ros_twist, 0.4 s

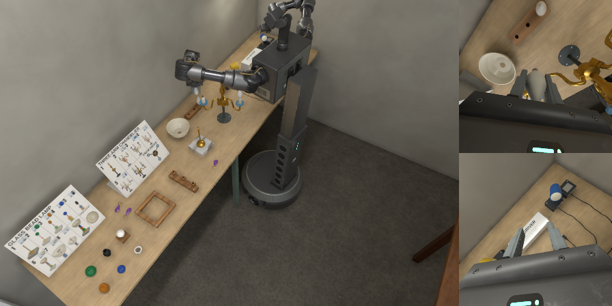R 538 -481 328, 57 -29 -77, -47 -88 -1, 46. L 499 318 275, -3 2 -100, -73 -68 1, 34. Base. Camera -785 1344 1752, 41 -43 -80, -75 -66 -4

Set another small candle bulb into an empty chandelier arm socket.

right_twist: {linear: {x: 0.000, y: 0.000, z: 0.000}, angular: {x: 0.00, y: 0.00, z: 0.00}}
right_gripper: {position: 0.046}
left_twist: {linear: {x: -0.074, y: 0.012, z: 0.082}, angular: {x: -0.02, y: -0.02, z: 0.68}}
left_gripper: {position: 0.029}
cmd_vel: {linear: {x: 0.000, y: 0.000}, angular: {z: 0.000}}
